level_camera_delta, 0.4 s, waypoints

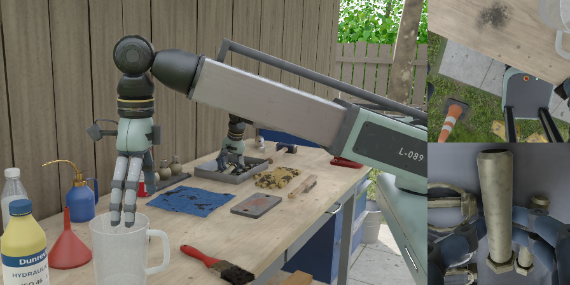R 67 515 1717, -12 95 28, -89 -23 39, 18, tips 0 -18 145, 12 17 146, -12 18 146. L -124 280 746, 0 100 0, 17 0 99, 126, tips 0 75 145, 12 -74 147, -12 -74 147. Camera 540, 0 23 97, 100 -2 0

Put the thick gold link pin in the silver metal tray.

R500500500500500500508t500495500i500505501m500505500 L500500500
